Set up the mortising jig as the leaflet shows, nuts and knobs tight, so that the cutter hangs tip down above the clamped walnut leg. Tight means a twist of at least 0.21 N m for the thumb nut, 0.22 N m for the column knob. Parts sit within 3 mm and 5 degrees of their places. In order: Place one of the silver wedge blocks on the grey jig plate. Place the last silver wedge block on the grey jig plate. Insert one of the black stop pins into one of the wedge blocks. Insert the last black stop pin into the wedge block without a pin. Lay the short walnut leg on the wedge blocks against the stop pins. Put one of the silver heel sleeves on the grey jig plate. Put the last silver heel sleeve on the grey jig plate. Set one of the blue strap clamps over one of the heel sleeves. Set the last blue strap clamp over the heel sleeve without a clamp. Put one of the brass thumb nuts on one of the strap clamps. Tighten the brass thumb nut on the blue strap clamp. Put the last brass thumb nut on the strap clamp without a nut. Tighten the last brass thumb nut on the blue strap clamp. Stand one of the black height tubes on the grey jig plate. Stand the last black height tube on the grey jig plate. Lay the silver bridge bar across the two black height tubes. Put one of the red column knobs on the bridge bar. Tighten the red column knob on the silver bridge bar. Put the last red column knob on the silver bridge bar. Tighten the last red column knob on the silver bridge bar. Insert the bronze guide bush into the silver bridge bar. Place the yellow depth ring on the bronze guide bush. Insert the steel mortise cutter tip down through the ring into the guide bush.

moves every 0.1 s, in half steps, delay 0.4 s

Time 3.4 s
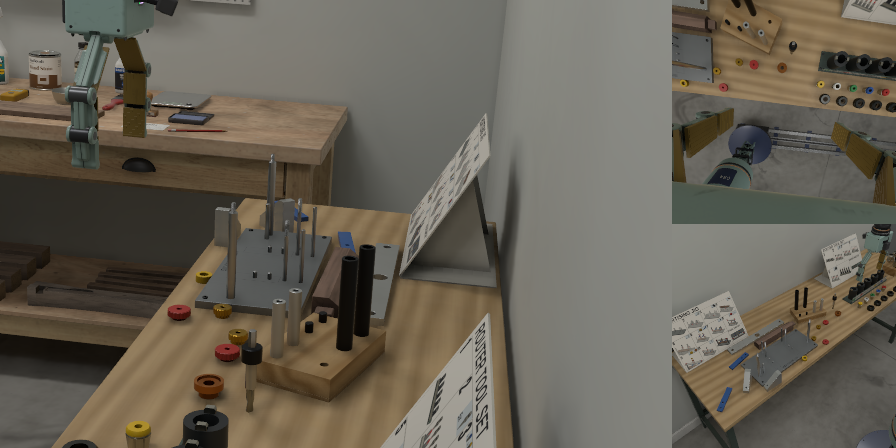C518 R428585586500600500486500401176e341445644

hold
R500504500
R500514500e500514500
R500528500e499530502
R500540500e500540500
R500546500e503542500
R500550500e504542498
R502546501e501540498
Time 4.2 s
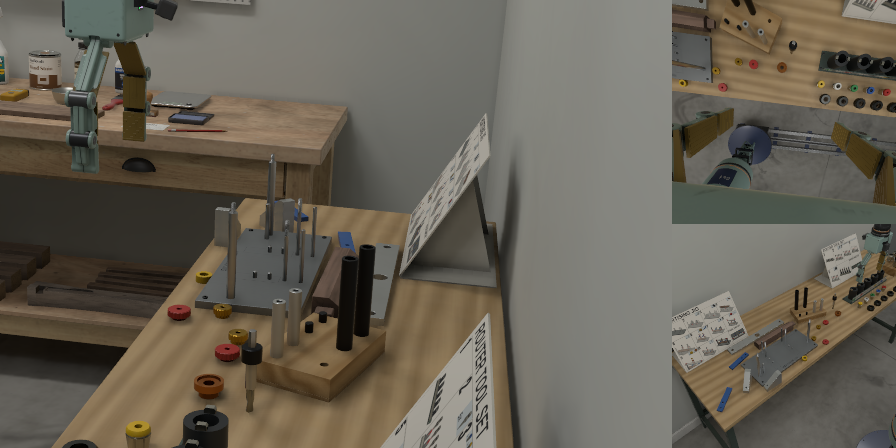C518 R428588586500600500486500401176e341447644

R500540500e500540500
R500538500e499540502
R500540500e499540502
R500540500e499540502
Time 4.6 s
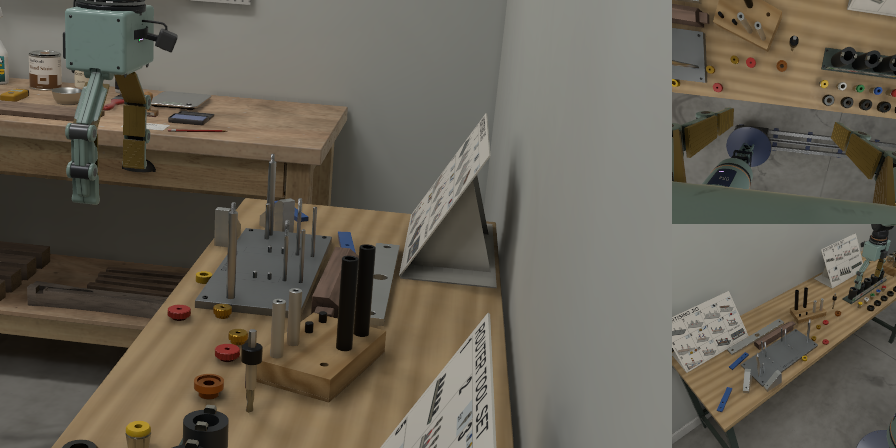C518 R428597586500600500486500401176e342456644

R500542500e500540500
R500538500e499540502
R500538500e499540502
R500538500e499540502
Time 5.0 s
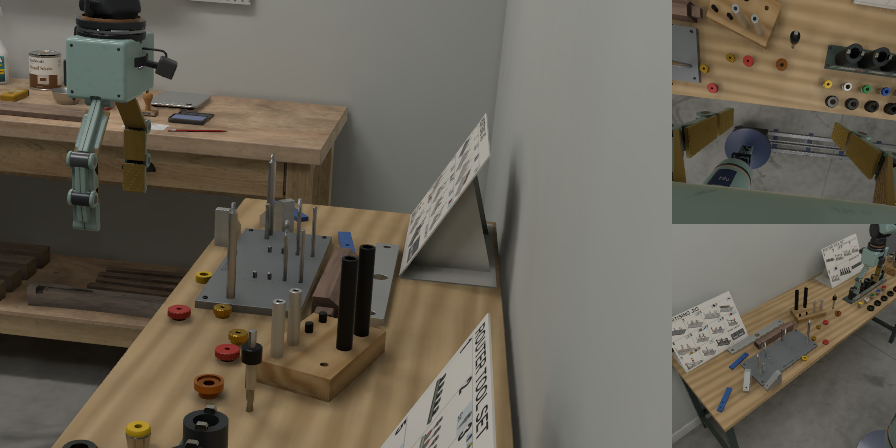C518 R428607587500600500486500401176e342465644

R500538500e499540502
R500528500e495538503
R500514500e495522503
hold
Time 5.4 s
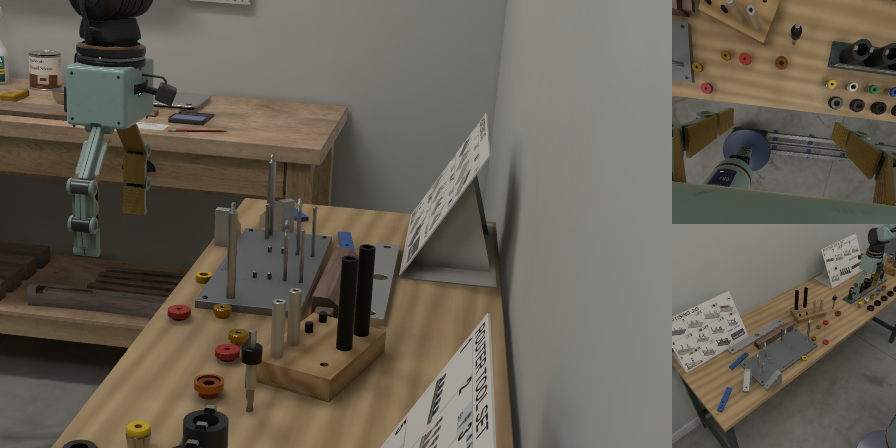C518 R428616586500600500486500401176e342474644

hold
hold
hold
R500500503
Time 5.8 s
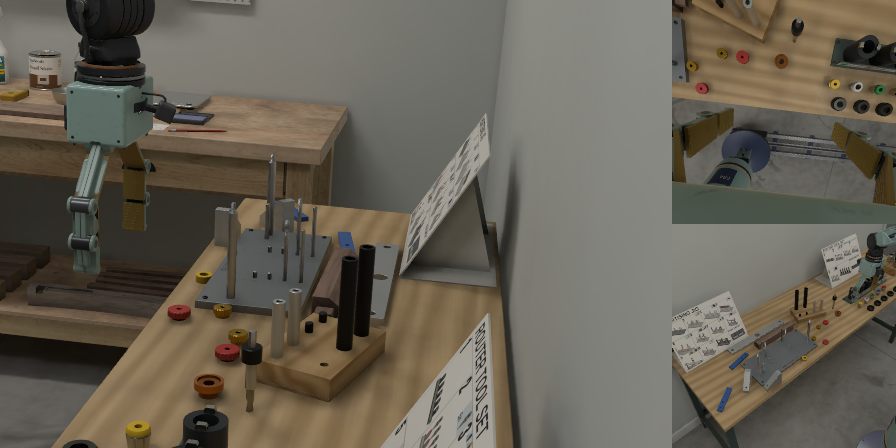C518 R428621587500600500486500401176e341481644

R502500513500502500500
R508498528500504500460
R515496554500506500460
R521496578500508500460
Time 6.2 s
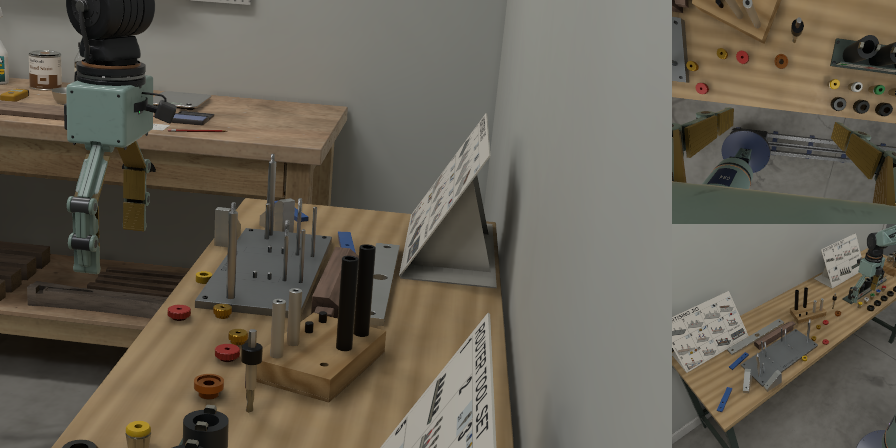C518 R428621587500600500486500401176e341481644

R524494602500510500460
R528492615500512500460
R530492622503514500460
R532494624503514500460
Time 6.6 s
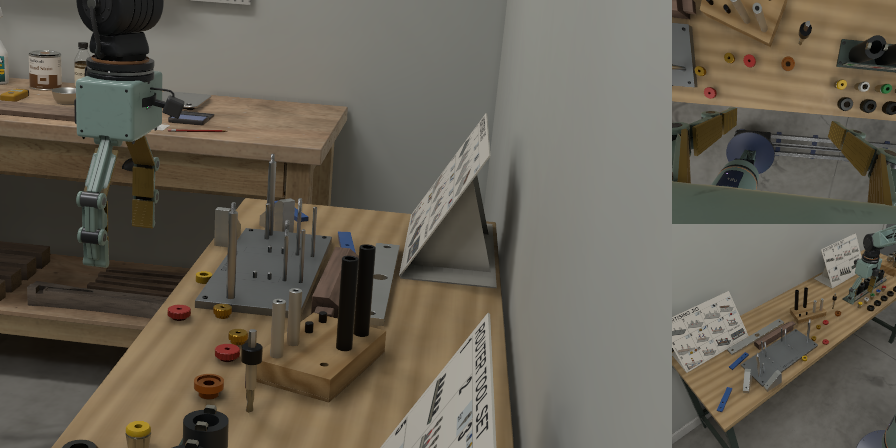C518 R430620595500600500482500402160e341480647

R532492624504514501460
R531490625506514500460
R533492622506514500473
R532492624506514500500
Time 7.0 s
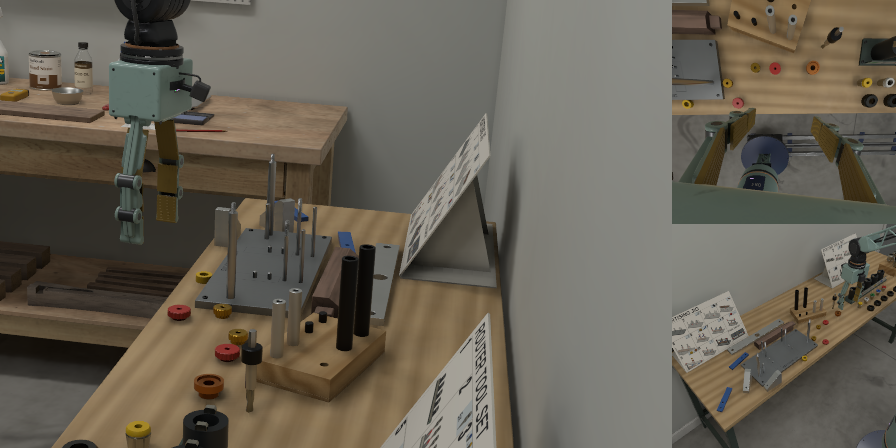C518 R437619621500600498472498404103e340478659

R532494624506514500500
R530492622505514497500
R532492624505514497500
R532492624506514500500
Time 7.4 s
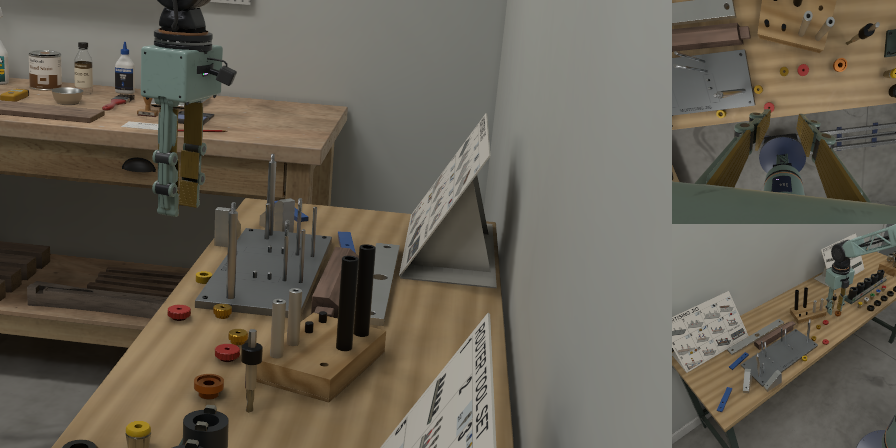C518 R444617648499600498462497408054e342477669

R533494625506514500500
R533492625506512500500
R532492624506512500500
R533494622506514500500
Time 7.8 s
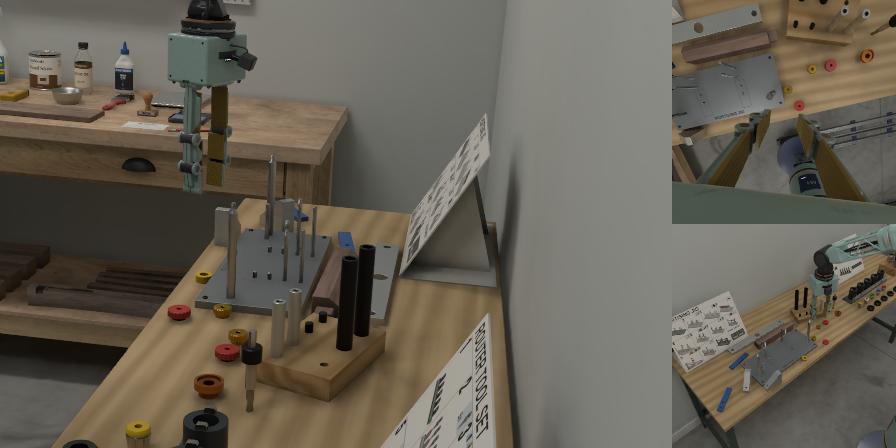C518 R450615675500600497451498413054e344477679

R532492624506514500500
R532494624506514500500
R533494622504514498500
R535494623505514497500
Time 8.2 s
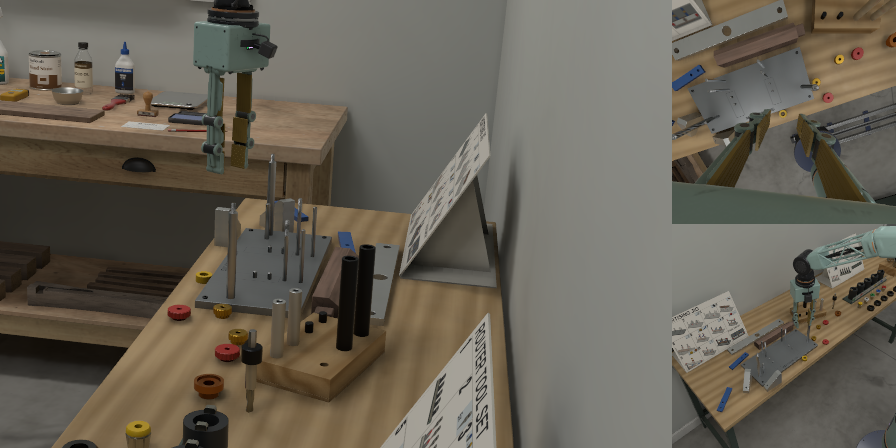C518 R457613699499600497444498417054e350480690

R533492625507514498500
R532492624506514500500
R535494623504514498500
R535496623504514498500
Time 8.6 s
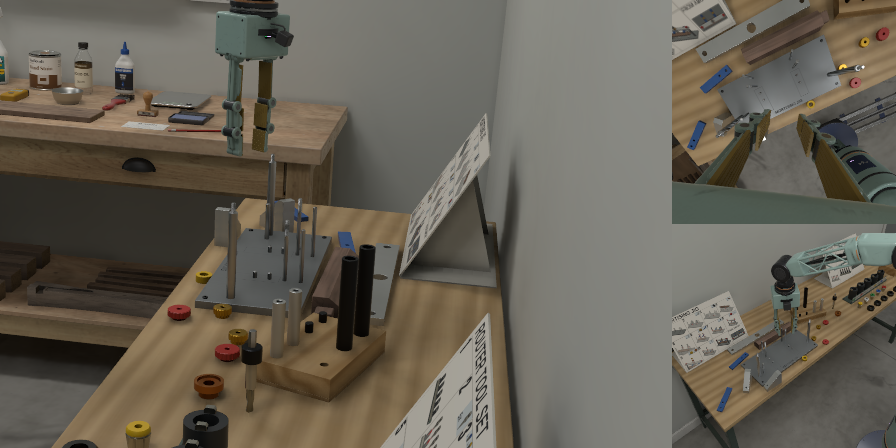C518 R464611729500600498434498425054e357484701

R533506622504514498500
R531524618504512498500
R527554598504510498500
R520582572504508498500
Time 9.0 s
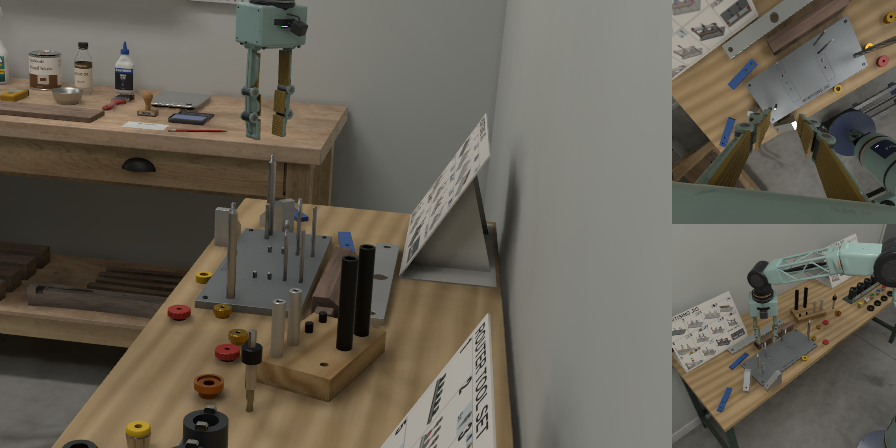C518 R470610753499600498427498432054e365491714

R514604543
R507608519504502498500
R505594504
R501574498
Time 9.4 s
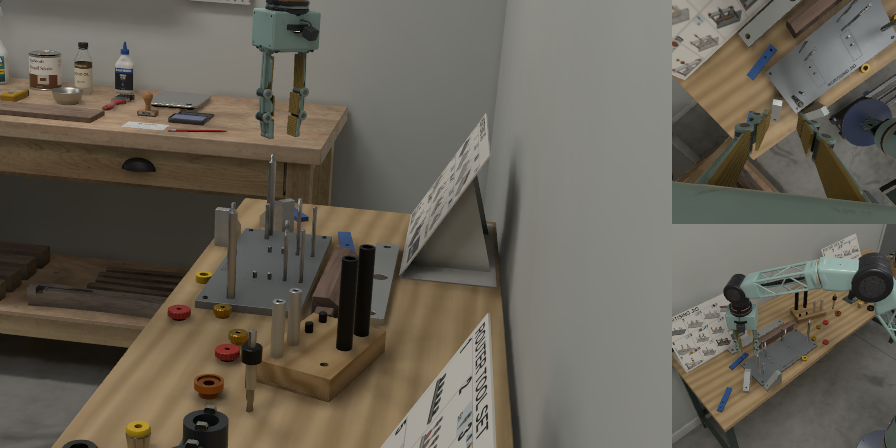C518 R477617780499600498420498440054e375502728

R500550497
R501530498
R500512500
R498504499501500498500
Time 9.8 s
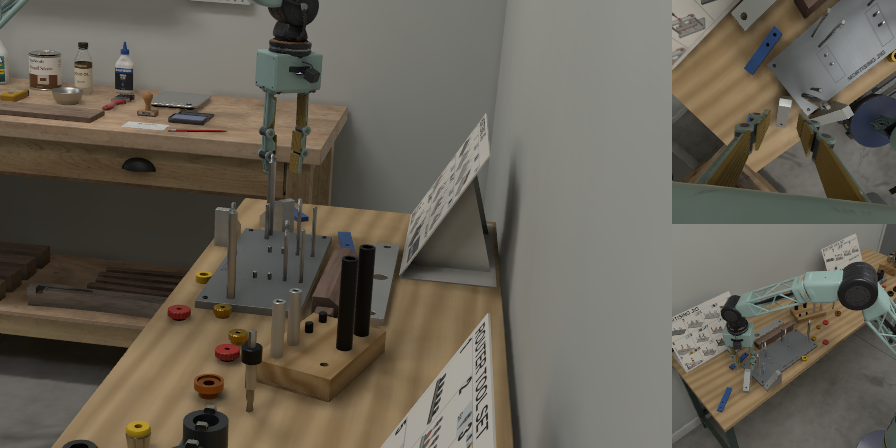C518 R478639784499600499419498441054e382510734

hold
hold
R502508501
R500520500
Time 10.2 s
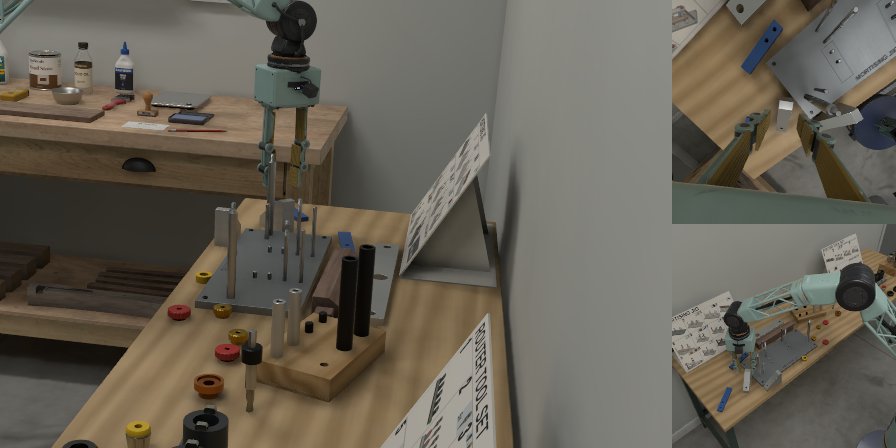C518 R478645784499600500419499441054e383511735

R500536500500502500500
R499548502
R499550502
R500542500
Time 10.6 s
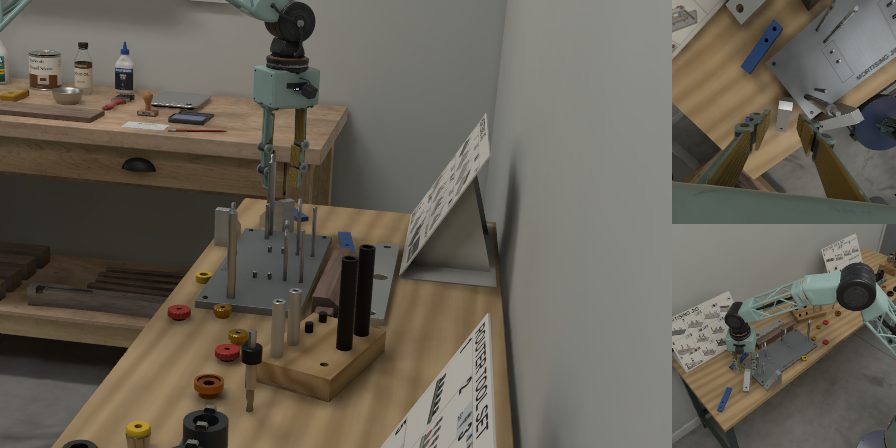C518 R478646784500600500419500441054e383511735

R500526500
R500518500
hold
hold
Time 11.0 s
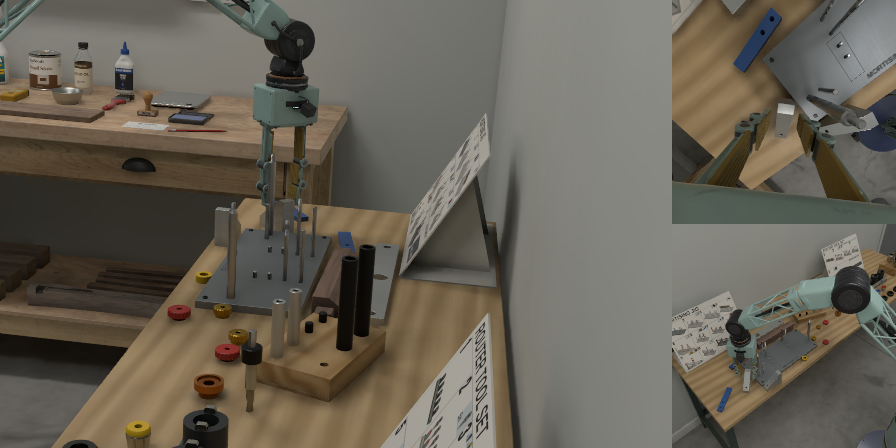C518 R478656784499600500419499442054e386514736

R500500500
R500502500500500500460
R500502500500500500460
R500500500500500500460
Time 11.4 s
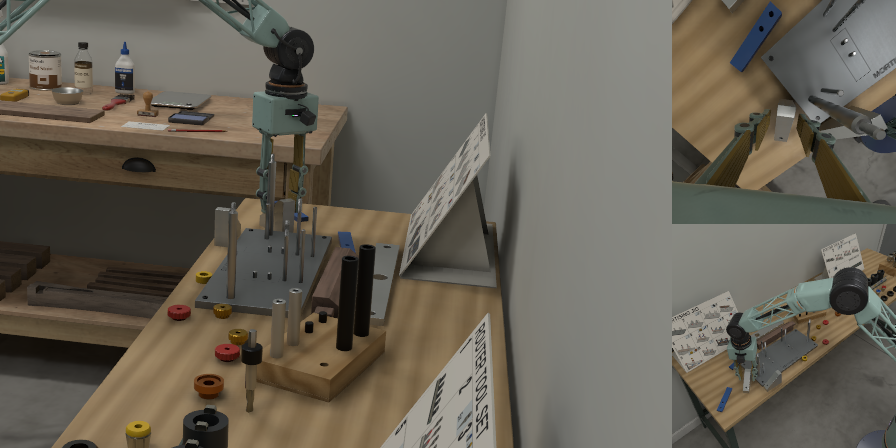C518 R478659784500600500419500442054e387516737

hold
R500500500500500500460
R500500500500500500470
hold
hold
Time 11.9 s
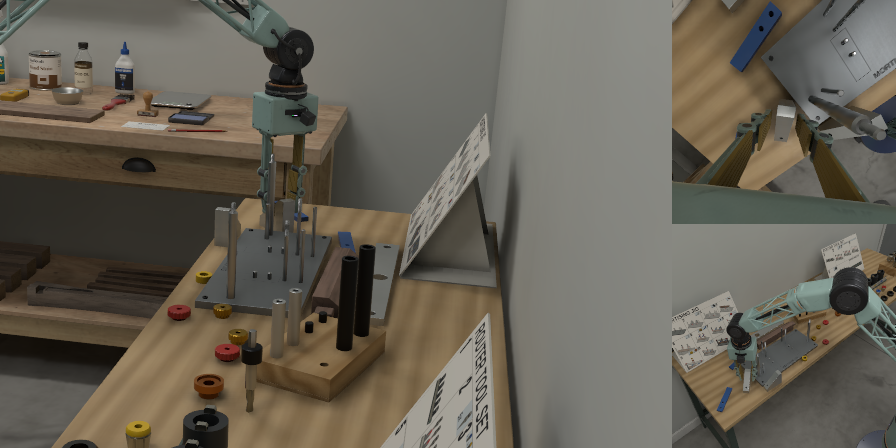C518 R478659784500600500419500442042e387516737

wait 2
R500488500
R500472500
R500442500
R500416500
R500392500
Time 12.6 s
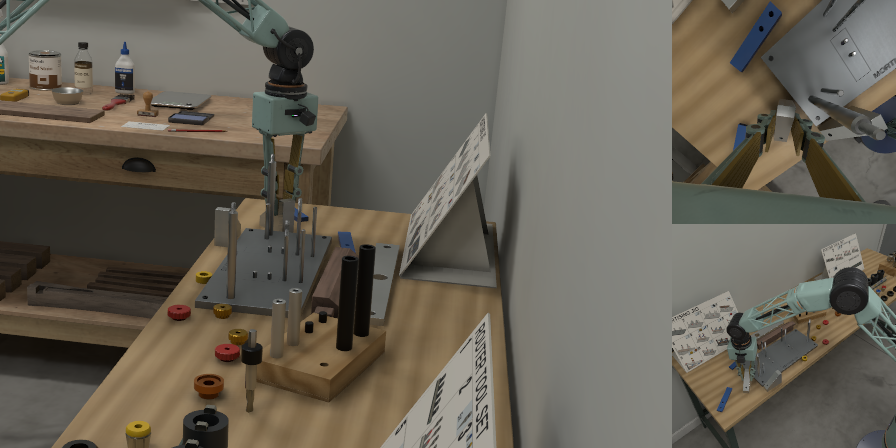C518 R478659784500600500419500442029e387515737

R500382500
R500376500
R498374499
R501378493500498500500
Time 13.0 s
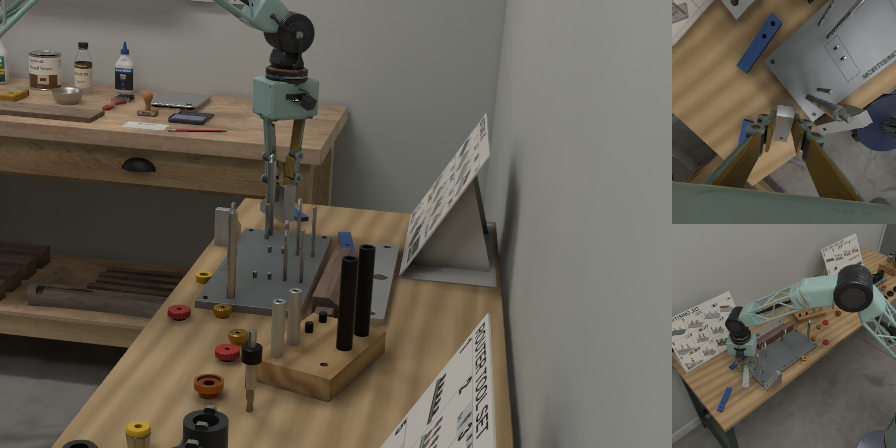C518 R478648784500600500419500442029e384511735

R502388486500492500500
R501410464500482500500
R501438443499470502500
R501474415500456503500
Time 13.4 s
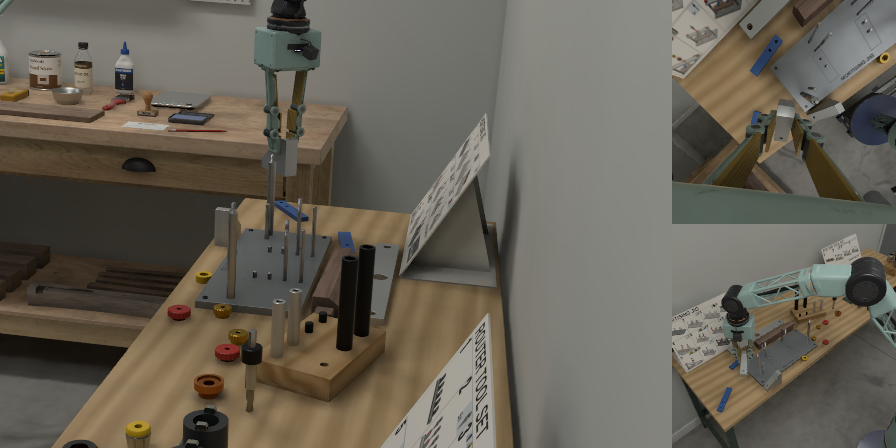C518 R478621784500600500419500442029e377504731

R501504393500446503500
R502530386500444500500
R502544389498444499500
R502566402496450499500
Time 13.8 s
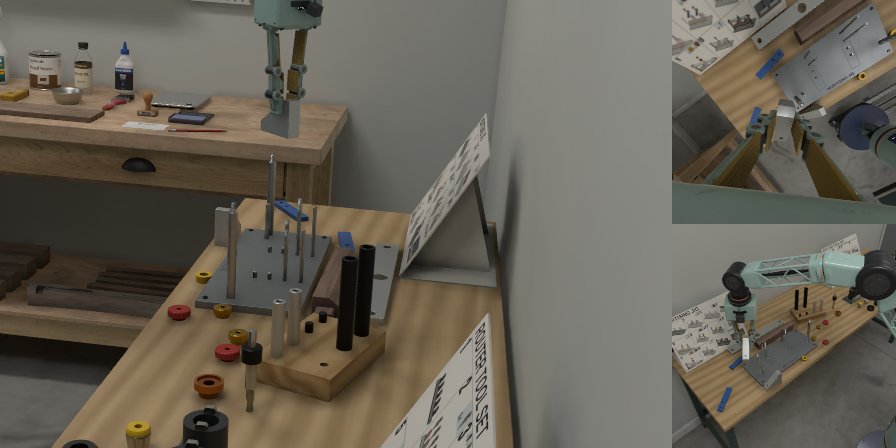C518 R478603779501600500425501434029e372499726

R500584419497458500500
R500600445497470500500
R500606463497482500500
R500602484496492499500
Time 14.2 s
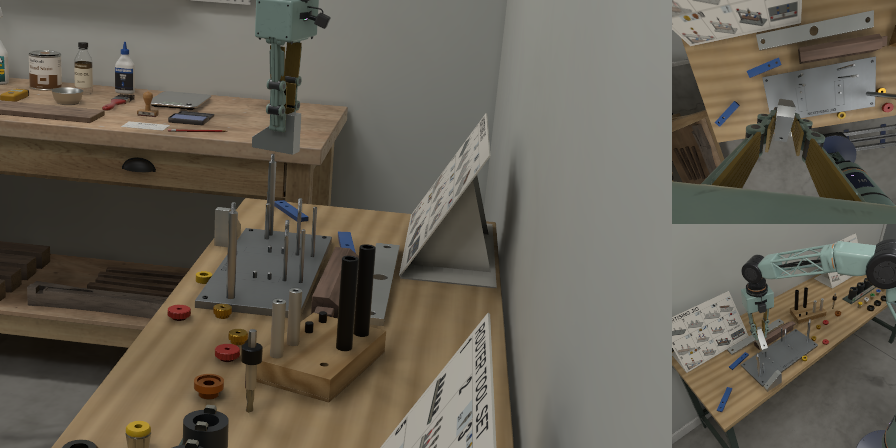C518 R478606756500600502458502409029e370494713

R498588496
R499564502
R499546502
R500526503
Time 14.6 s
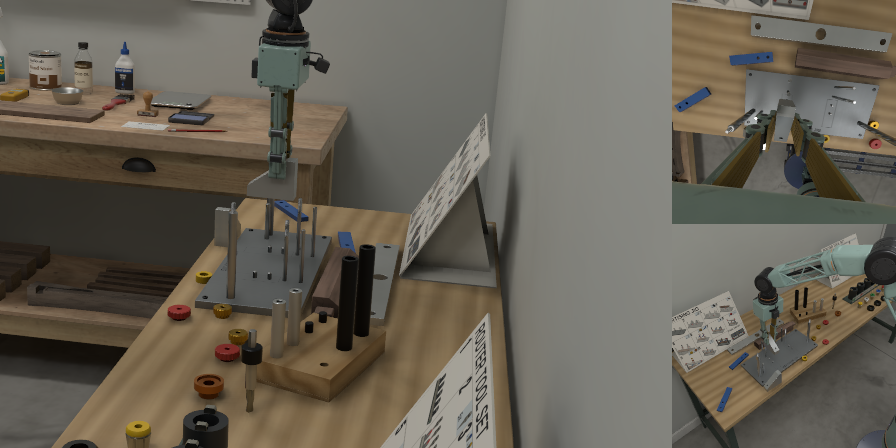C518 R478629739500600502487502401029e375496708

R502512501
R500504500
hold
hold
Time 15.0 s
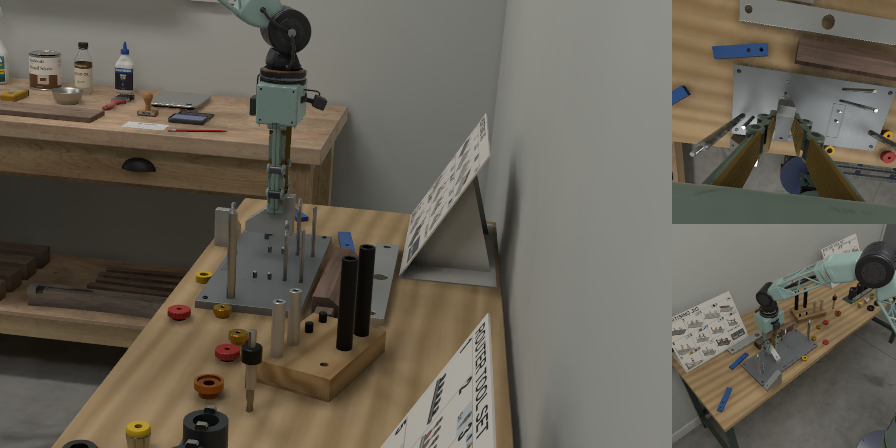C518 R478645739500600500487500401029e380501710

hold
R500506500
R497514500
R497520500
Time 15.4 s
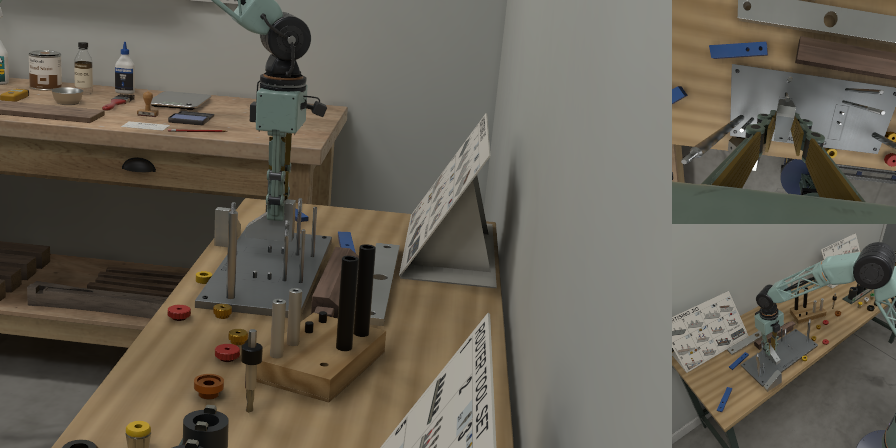C518 R478647739500600500487500401029e381501711

R500518500
R500516500
R500514500
R500514500
R500512500
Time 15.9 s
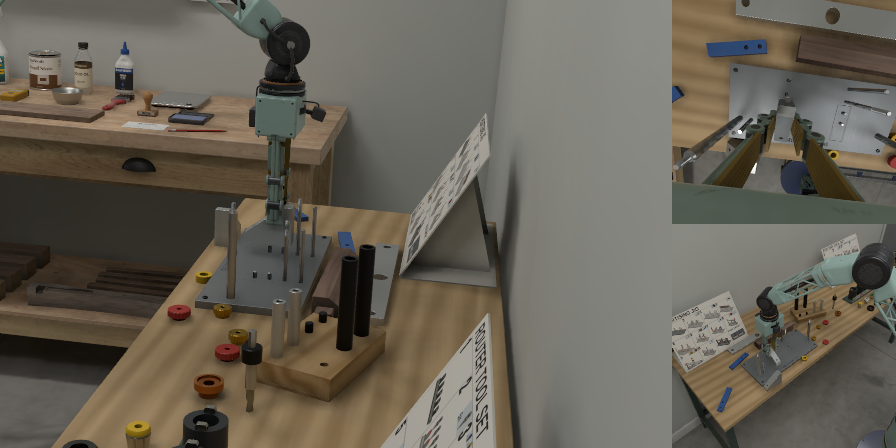C518 R478650739500600500487500401029e382502711

R500506500
hold
hold
R500502500500498500515
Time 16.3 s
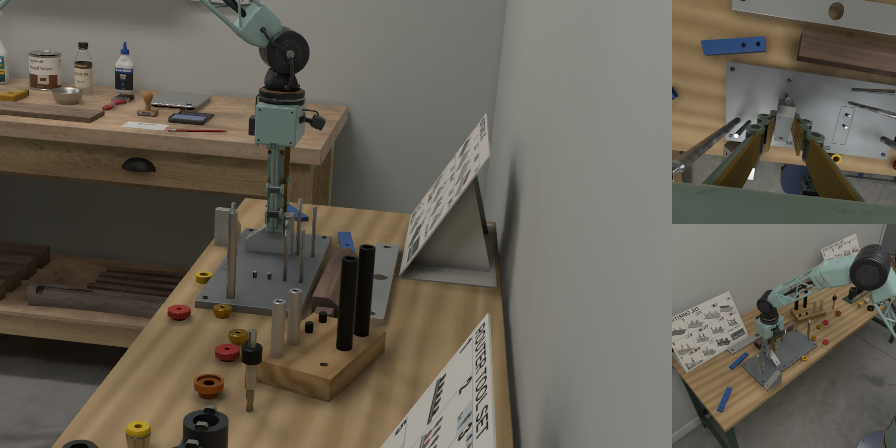C518 R478655739500600500487500401029e384504712

R500502500500498500513
hold
hold
hold
hold
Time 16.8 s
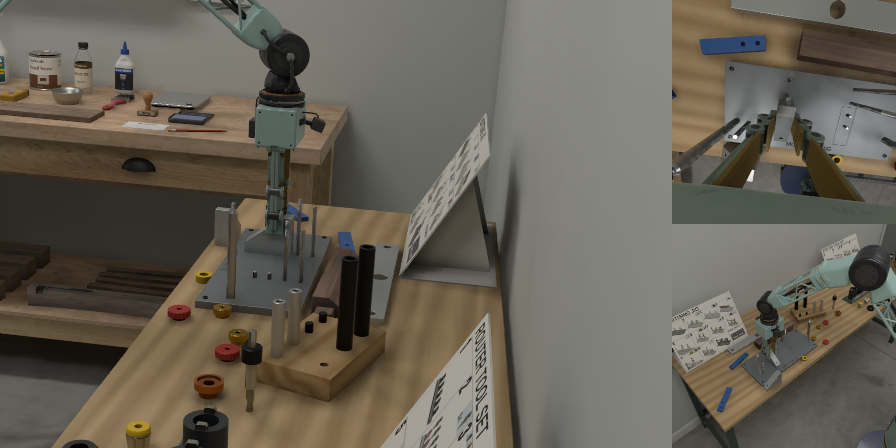C518 R478655739500600500488500401029e384504712

R500494500
R500482500
R500458500500502500500
R500432500
R493414505500510503500
